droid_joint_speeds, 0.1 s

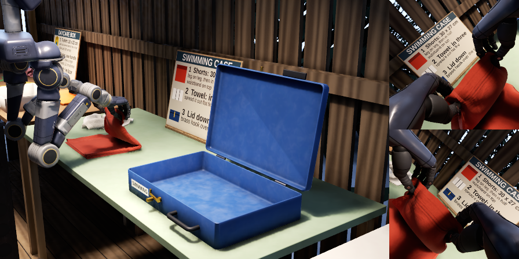R joints 22 -5 -33 133 8 -70 -10, 424 -90 160, 35 14 -93, 86 34 38, 0, tips 17 46 122, 22 61 127, 5 55 125, -13 50 121, -28 52 110. L joints 17 -1 -38 130 1 -71 -2, 426 53 160, 34 -14 -93, -85 36 -37, 1, tips 17 -44 122, 21 -62 126, 4 -59 125, -13 -54 122, -28 -55 110. Torso joints 604. Base. Camera -535 -1988 716, 56 78 -28, 81 -58 -1

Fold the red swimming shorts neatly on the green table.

[-0.16, -1.15, 0.32, 0.09, 0.12, 1.04, -0.79, 1.00, 0.000, 0.000, 0.000, 0.000, 0.000, 0.000, 0.000, 0.000, 0.000, 0.000, 0.000, 0.000, 0.000, 0.000, 0.000, -0.10, -1.16, 0.36, 0.13, 0.14, 1.06, -0.76, 1.00, 0.000, 0.000, 0.000, 0.000, 0.000, 0.000, 0.000, 0.000, 0.000, 0.000, 0.000, 0.000, 0.000, 0.000, 0.000, 0.000, 0.000, 0.000, 0.00]
